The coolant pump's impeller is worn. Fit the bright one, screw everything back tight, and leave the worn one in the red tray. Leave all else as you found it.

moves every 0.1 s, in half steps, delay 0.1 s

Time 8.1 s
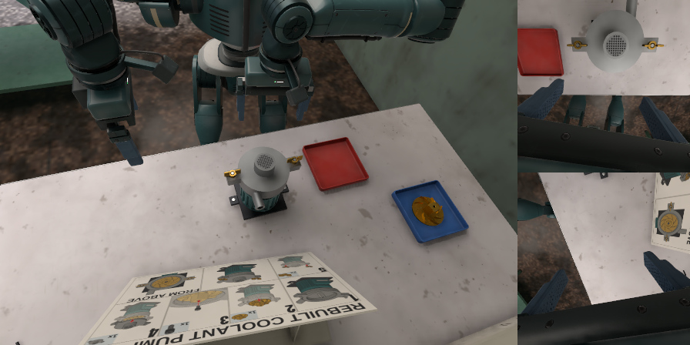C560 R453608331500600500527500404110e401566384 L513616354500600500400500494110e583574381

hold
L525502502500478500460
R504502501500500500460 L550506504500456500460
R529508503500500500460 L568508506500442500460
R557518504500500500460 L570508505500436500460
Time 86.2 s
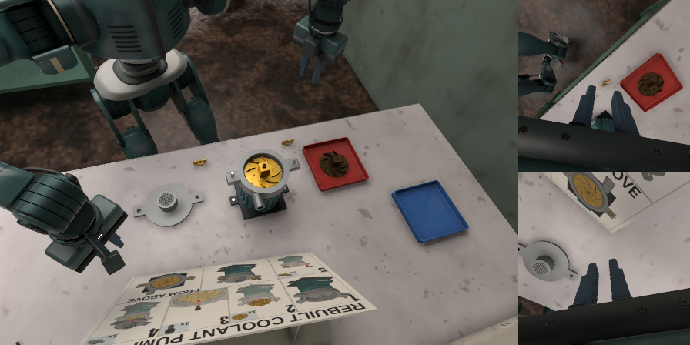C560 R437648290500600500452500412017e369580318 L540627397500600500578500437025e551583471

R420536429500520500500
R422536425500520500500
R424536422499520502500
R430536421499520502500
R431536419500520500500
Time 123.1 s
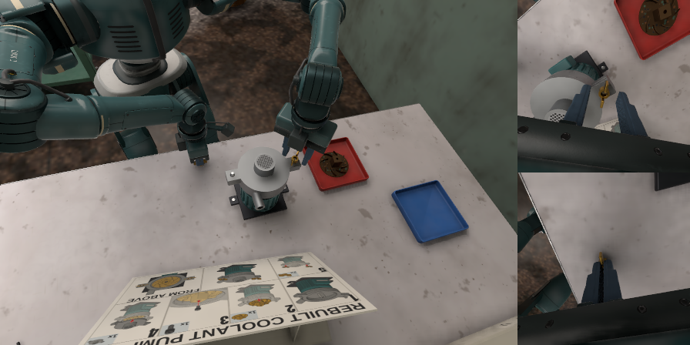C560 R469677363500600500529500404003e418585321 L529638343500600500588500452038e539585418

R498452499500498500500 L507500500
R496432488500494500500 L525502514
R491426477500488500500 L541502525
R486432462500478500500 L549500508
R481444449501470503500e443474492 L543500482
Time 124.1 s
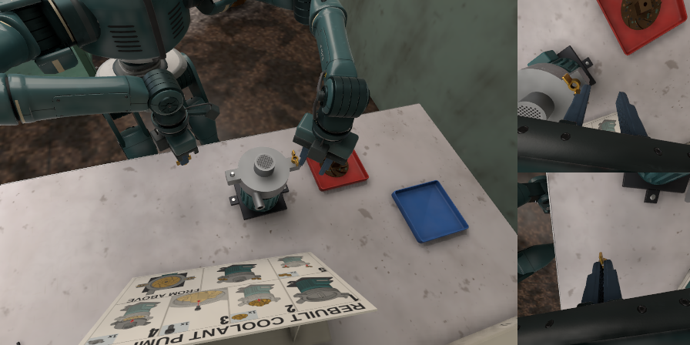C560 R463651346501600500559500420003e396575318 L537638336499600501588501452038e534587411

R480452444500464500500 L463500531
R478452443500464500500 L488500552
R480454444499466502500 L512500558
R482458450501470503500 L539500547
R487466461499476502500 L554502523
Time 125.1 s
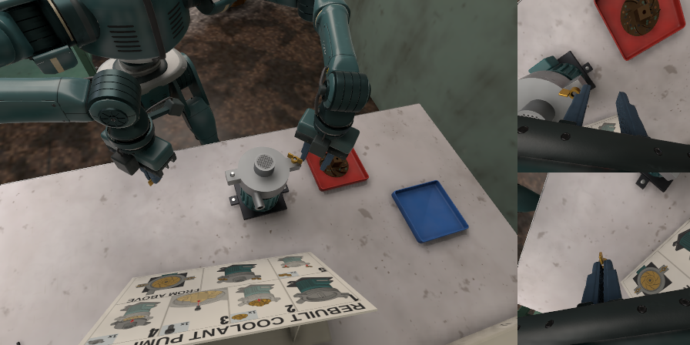C560 R456634325500600500588500453003e381575318 L539639339499600501588501452039e536588414

L447500494
L461500527
L480500549
L512500555
L537500550
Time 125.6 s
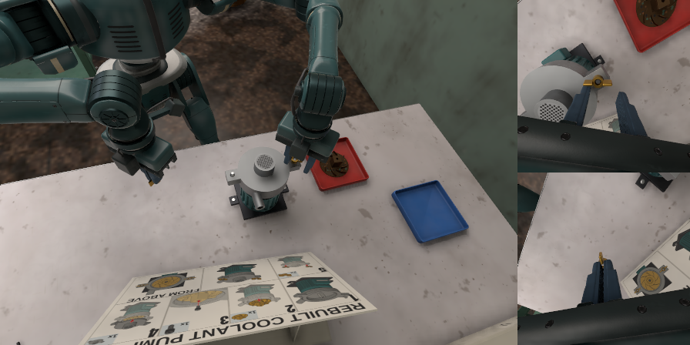C560 R456634325500600500588500453003e381575318 L530639340500600500588500452038e537587415

L551500524
L549500491
R500502500 L528502461
L506502444
L477500444
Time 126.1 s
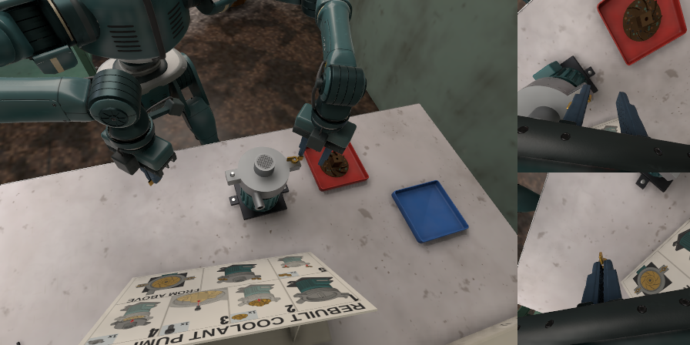C560 R456634325500600500588500453003e381575318 L539639343499600500588501452039e539588418

L456500457
L449500490
L457500522e517484525
L480500549
L505500558
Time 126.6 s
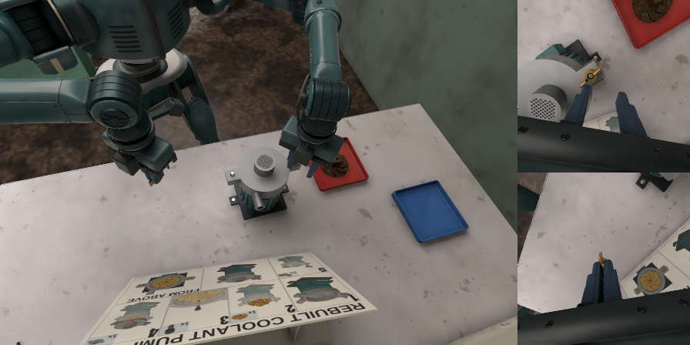C560 R456634325500600500588500453003e381575318 L531639337500600500588500452038e534587412

L532500550
L550500530
L548502496
L535502465
L509502446
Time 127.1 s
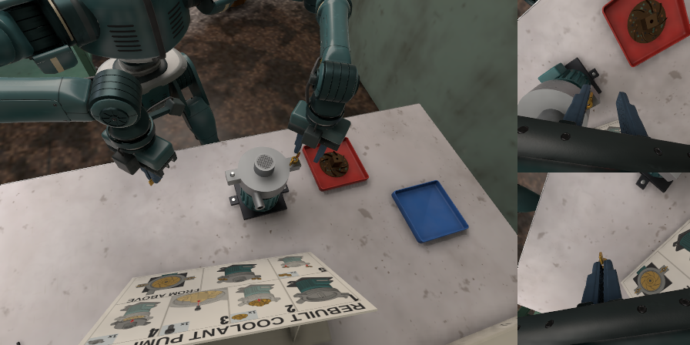C560 R456634325500600500588500453003e381575318 L537639345500600500588500452039e541586420

L481500442
L458500458
L447500482
L456500519
L473500545
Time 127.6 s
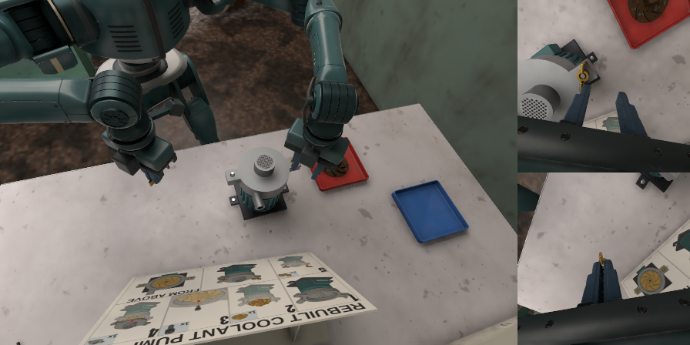C560 R456634325500600500588500453003e381575318 L533640335500600501588500452038e533587410

L502500556
L521500552500498500482
L510498525
L486496493502500501500
L479496481
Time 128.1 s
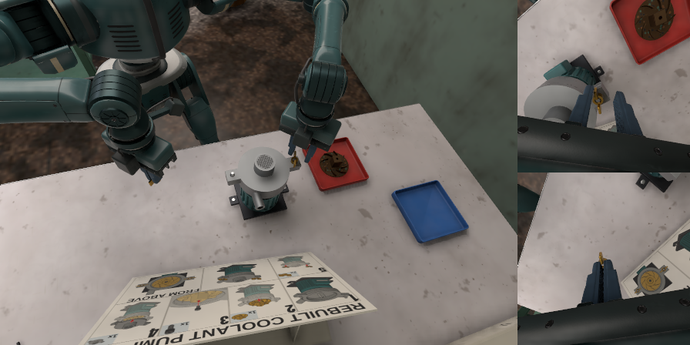C560 R456634325500600500588500453003e381575318 L532639345500600499588499453026e540586420

hold
hold
L502500501500500500480
hold
hold
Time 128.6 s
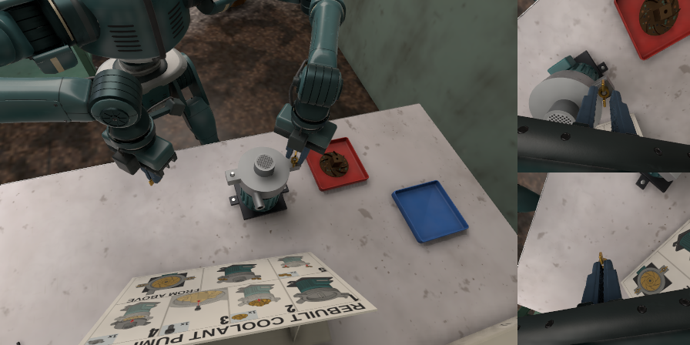C560 R456634325500600500588500453003e381575318 L529639343500600500588500452017e539586418

hold
L500500500500504500500
L500500500500530500500
L500500500500558500500
L500500500500572500500
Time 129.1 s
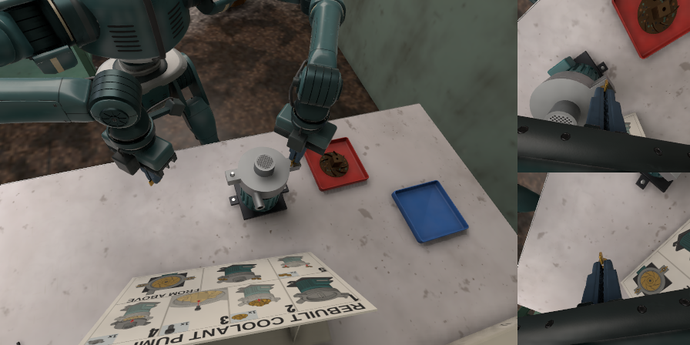C560 R456634325500600500588500453003e381575318 L529639343500600500584500446003e539586418

L500500500500574500500
L500500500500574500500
L500500500500572500500
L500500500500548500500
hold
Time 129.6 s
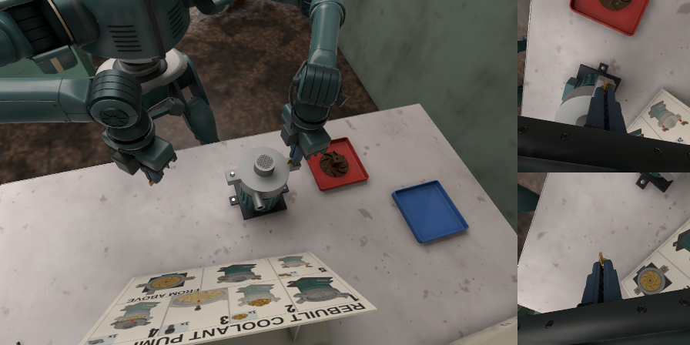C560 R456634325500600500588500453003e381575318 L529639343500600500536500407004e539588418

hold
hold
L500500500500504500520
hold
hold
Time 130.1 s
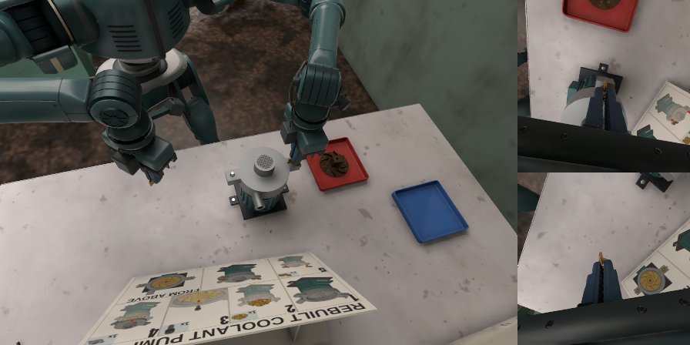C560 R456634325500600500588500453003e381575318 L529639343500600500529500404010e539588418

hold
hold
hold
R515500503 L500486500
R541500507 L500462500
R568498513e569486504 L516444513500500500540
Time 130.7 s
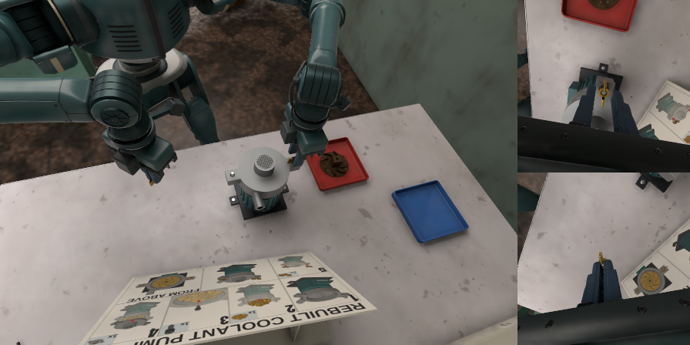C560 R457634325500600500588500452003e382575318 L529638343500600500527500404025e539588418

R589498520e589486510 L541444532500500500540
R600500522e600492515 L564454552500500500540
R604502523e604500520 L577466562502500501540
R592500520 L582474565502500501540
R573500517 L582476565500500500540e526490560
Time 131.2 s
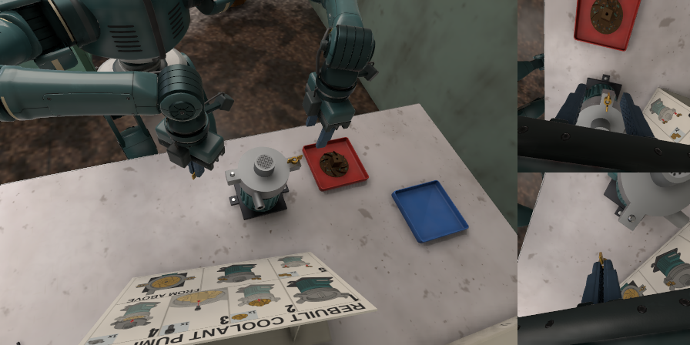C560 R479634330499600500588501452003e405573321 L541626352500600500527500404055e543583427

R547498509 L582476565500500500540e521490559
R521498504 L580476564500500500537
R504500501 L571480556
L554484545
L536488529
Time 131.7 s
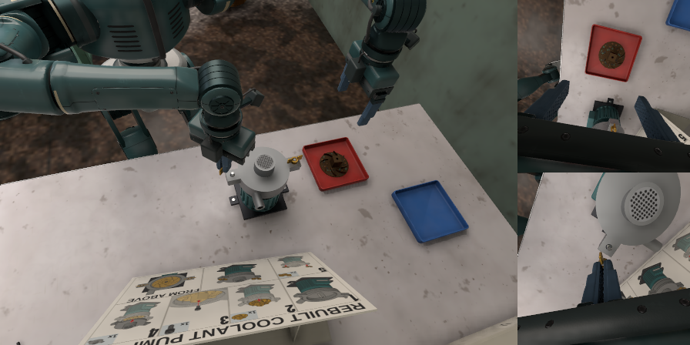C560 R490634332500600500588500453003e416573324 L561620369500600499527499404100e549581442

L517494514
hold
hold
R511506502
R523514505
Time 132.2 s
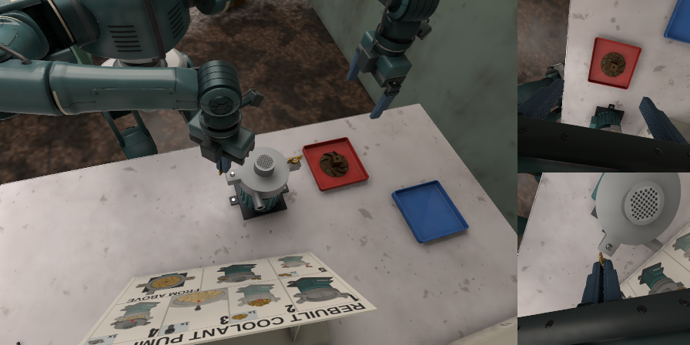C560 R490634332500600500588500452003e415573324 L566618373500600500527500404110e549581444

R523520508
R516520505
R506520502
R502518501
R500512500
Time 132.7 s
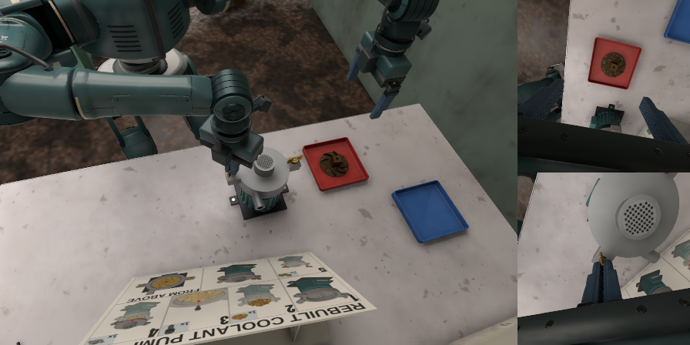C560 R494639333500600500588500452003e420576325 L566618373500600500527500404110e549581444

hold
hold
hold
R500498500500500500535
hold
hold
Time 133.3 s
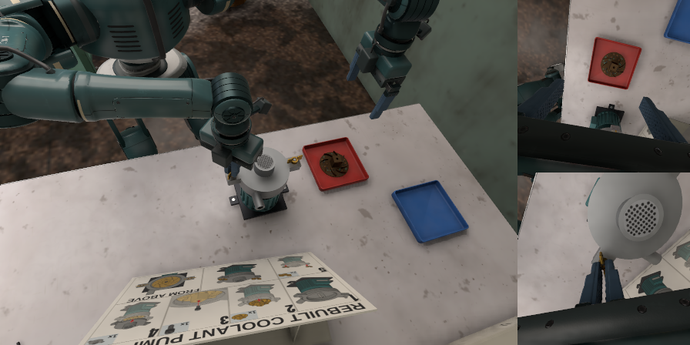C560 R494640333500600500588500453011e420577325 L566618373500600500527500404110e549581444

hold
hold
hold
R499502502
R496502502
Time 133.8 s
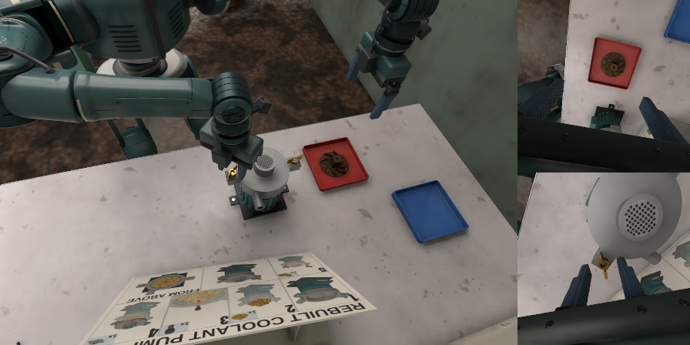C560 R494640333500600500588500453038e420577325 L566618373500600500527500404110e549581444

R484502495
R467500478
R453500481
R452500504
R469500532
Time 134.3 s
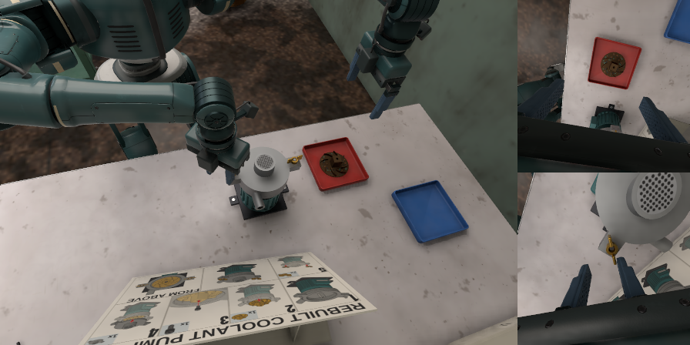C560 R487640331501600500588499453038e414576322 L566618373500600500527500404110e549581444

R491500554
R519500558e531490515
R543500545e548492522
R551500517
R544500484
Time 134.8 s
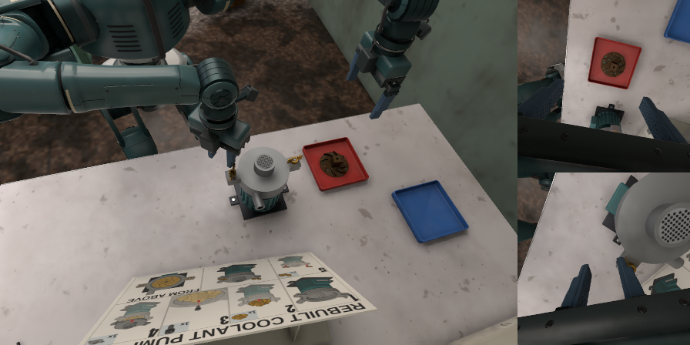C560 R490640342500600500588500452038e416574324 L566618373500600500527500404110e549581444

R525502459
R498502441
R471500445
R451500461
R450500496
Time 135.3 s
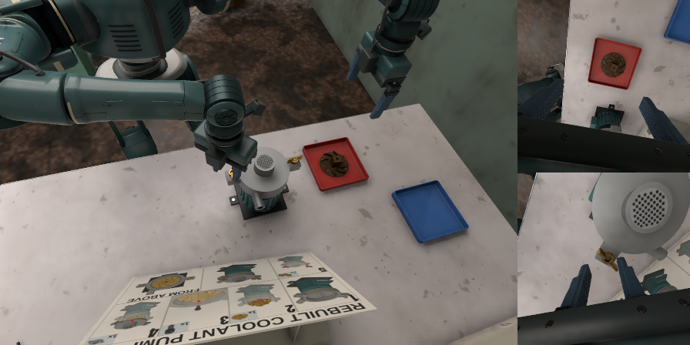C560 R490641332500600500588500453038e417577324 L566618373500600500527500404110e549581444

R463500528
R487500549
R517500559
R539502547e545492522
R551502524
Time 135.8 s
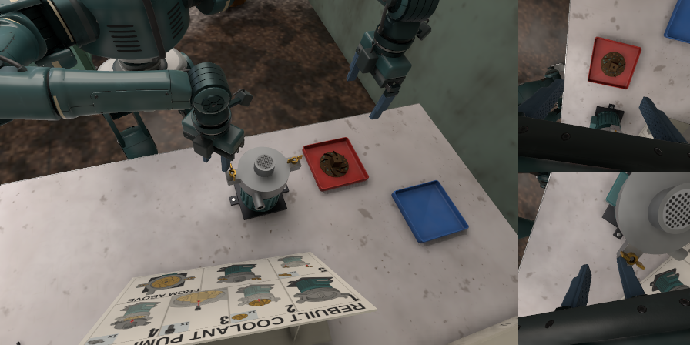C560 R486641340500600500588500452038e413575323 L566618373500600500527500404110e549581444

R545500489
R528500461
R503500445
R475500443
R455500459
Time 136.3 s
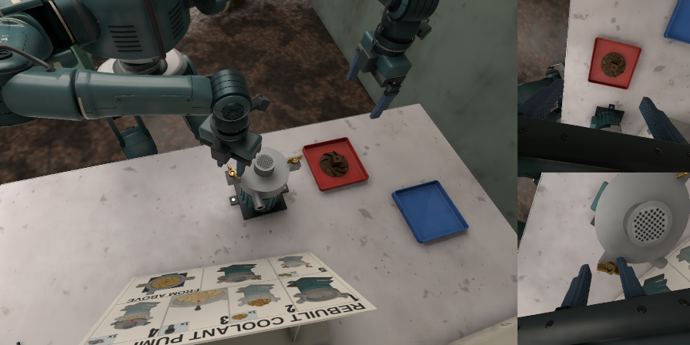C560 R493641335500600500588500453038e420576325 L566618373500600500527500404110e549581444

R447500489
R460500524
R483500548
R511500557
R537500550
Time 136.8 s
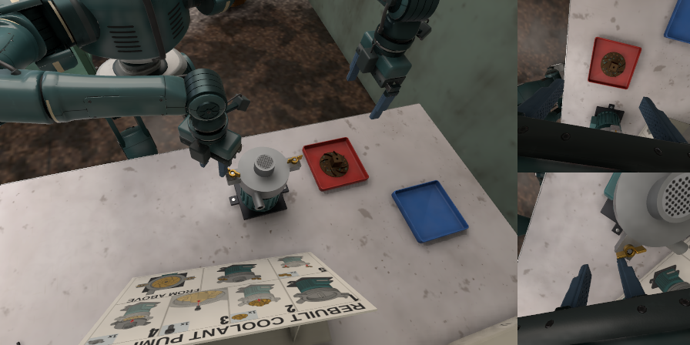C560 R484641337500600500588500452038e411575322 L566618373500600500527500404110e549581444

R549500527
R549502494
R531502463e522506507
R506500444
R480500444
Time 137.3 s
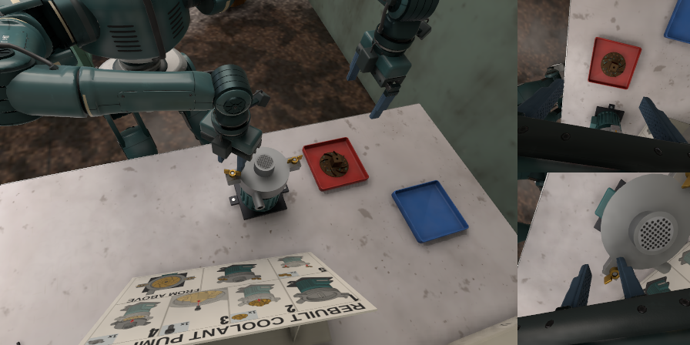C560 R494641338500600500588500453037e420576326 L566618373500600500527500404110e549581444

R456500454
R448502485
R458500520
R479500546
R507500559
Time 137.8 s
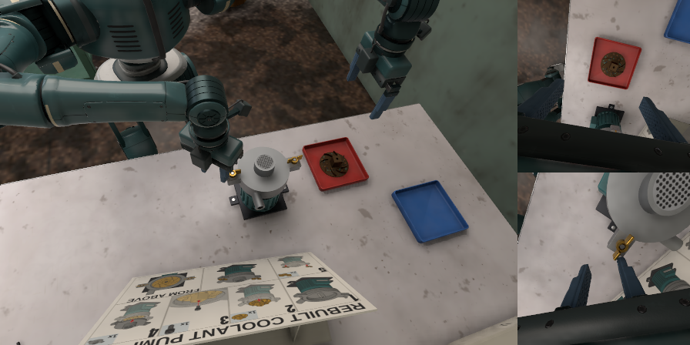C560 R484641334500600500588500452038e411576322 L566618373500600500527500404110e549581444

R533500552
R550500533
R549500498
R534502467
R511500447e499506497
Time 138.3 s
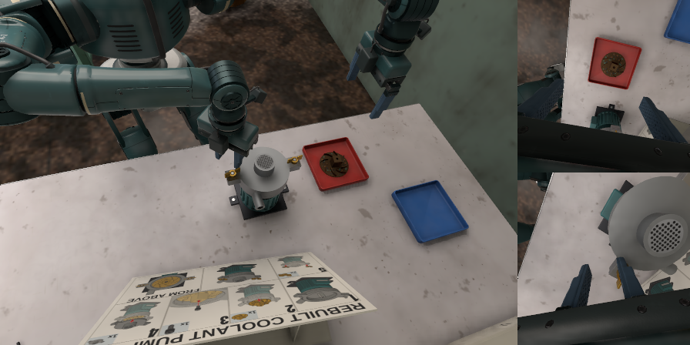C560 R493641341499600500588501452037e419576325 L566618373500600500527500404110e549581444

R483500441e474500488
R481500456498502499482
R504498491
R522496514
R518498516
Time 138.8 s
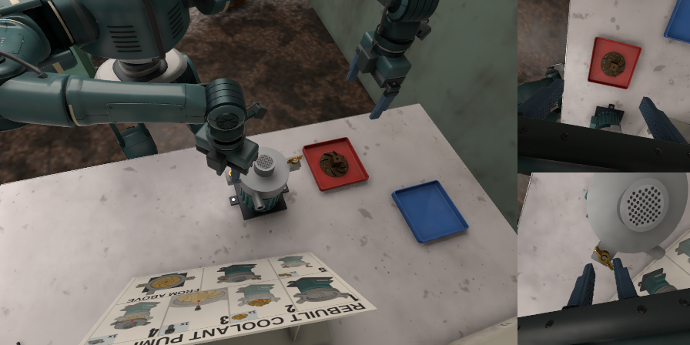C560 R493641332500600500588500452022e418577324 L566618372500600500527500404110e549581444

hold
hold
R498500499500500500480
hold
hold
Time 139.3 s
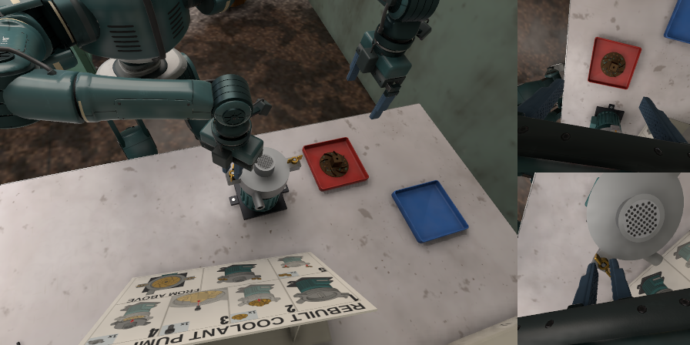C560 R494641334500600500588500452013e420577325 L566618373500600500527500404110e549581444

hold
hold
hold
R500500500500516500500
R500500500500544500500
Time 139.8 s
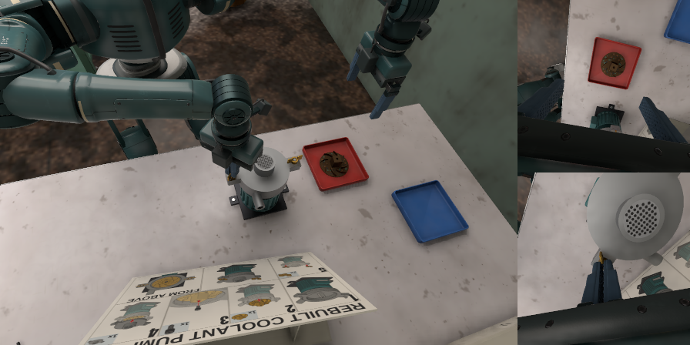C560 R494641334500600500587500451003e420577325 L566618373500600500527500404110e549581444

R500500500500566500500
R500500500500574500500
R500500500500574500500
R502500501500576500500e502484508
R502500501498562499500
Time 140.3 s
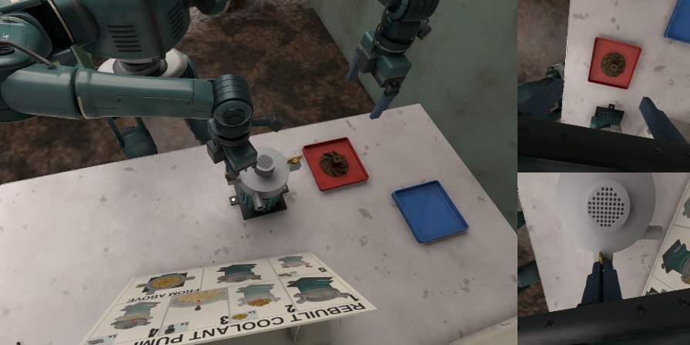C560 R494641334500600500547500412003e420575326 L566618373500600500527500404110e549581444

R500500500498534499500
hold
hold
R500498500500504500519
hold
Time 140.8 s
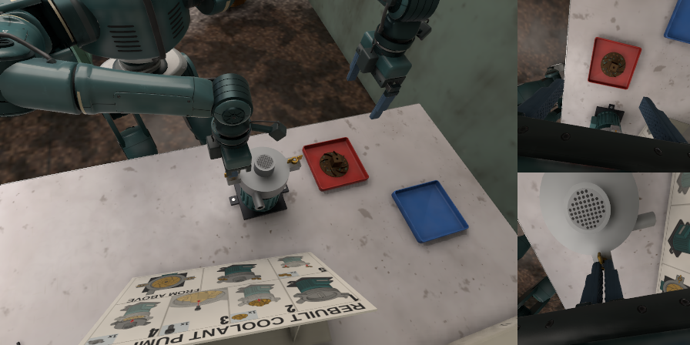C560 R494641334500600500529500404006e420573327 L566618373500600500527500404110e549581444

hold
hold
R500496500
R500476500
R494452501501500498540
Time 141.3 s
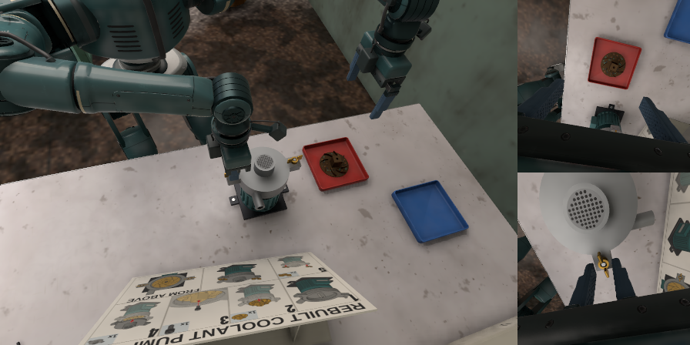C560 R494640334500600500527500404024e420573327 L566618373500600500527500404110e549581444

R465442503500500500540
R432446506500500500540
R409460507500500500540
R401470509500500500540
R395476510502500501540e401480490
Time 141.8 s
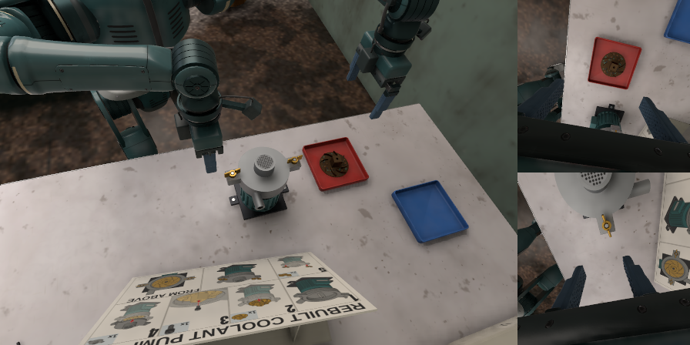C560 R480628335501600500527499404059e408566325 L566618373500600500527500404110e549581444

R395478510502500501540
R395478510501500503538 L500500500
R401478509
R416482507
R437488504500500500500
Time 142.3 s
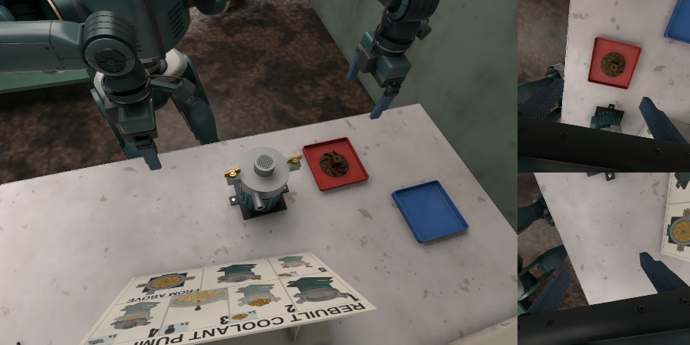C560 R453621337500600500527500404104e382564323 L566618373500600500527500404110e549581444

R466494504
hold
R500500500
hold
hold
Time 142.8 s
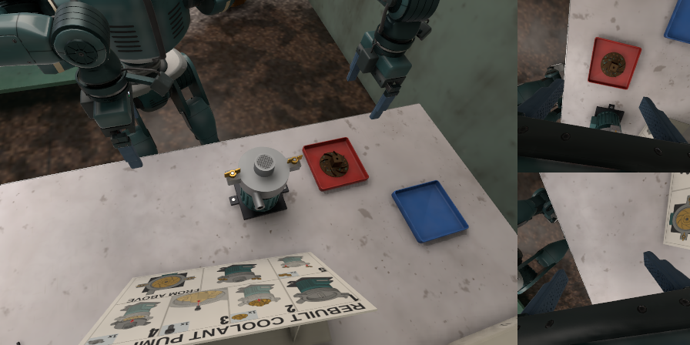C560 R447620338500600500527500404110e373565324 L566618373500600500527500404110e549581444

hold
hold
hold
hold
hold
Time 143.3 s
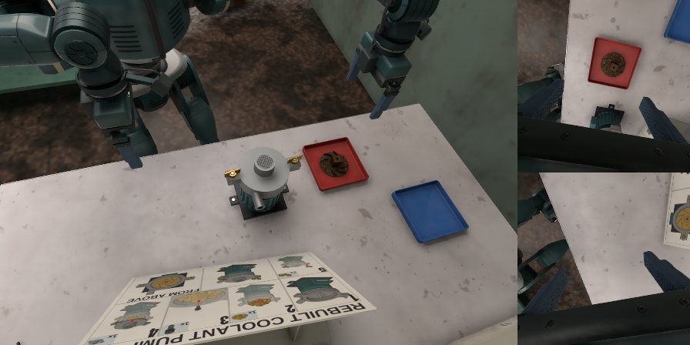C560 R447620338500600500527500404110e373565324 L566618373500600500527500404110e549581444

hold
hold
hold
hold
hold
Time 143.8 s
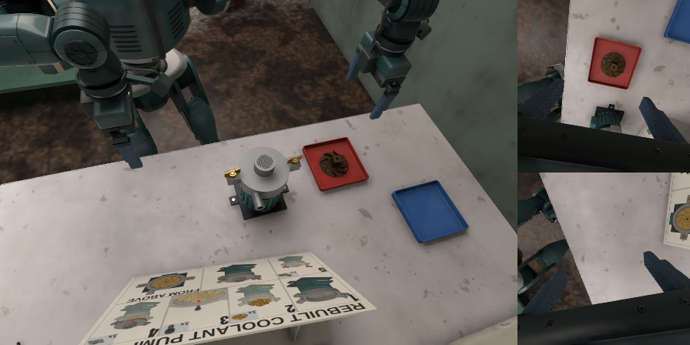C560 R447620338500600500527500404110e373565324 L566618373500600500527500404110e549581444

done
